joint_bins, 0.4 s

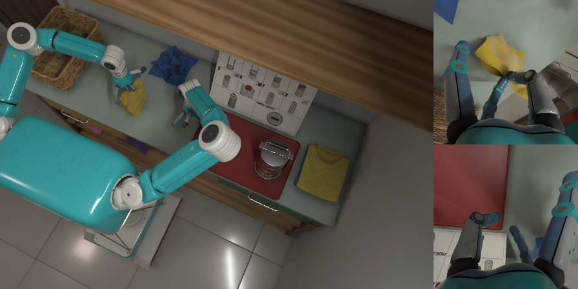R joints 122 67 -124 113 114 -60 3, 429 -274 134, 0 -1 -100, 65 76 0, 24, tips 0 -19 123, 96 0 108, 0 19 123, -96 0 108. L joints 107 34 -89 95 -72 77 -18, 430 37 142, 0 0 -100, -12 -99 0, 0, tips 0 10 121, 75 0 122, 0 -3 122, -76 0 122. Torso joints 381. Base. Camera -44 -583 1330, 31 14 -94, 40 -92 0

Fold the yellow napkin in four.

128 128 128 128 128 128 128 48 128 128 128 128 128 128 128 128 128 128 128 128 134 131 133 126 134 136 126 0 128 128 128 128 128 128 128 128 128 128 128 128 128 128 128 128
